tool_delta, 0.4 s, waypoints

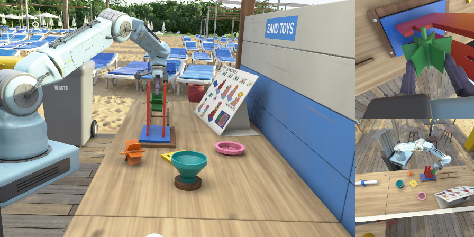R -75 275 1361, 1 91 -40, 3 -40 -91, 43. Base. Camera 439, 1 27 96, 100 -4 0

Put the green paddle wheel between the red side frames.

R500492524500500500490 B500500500
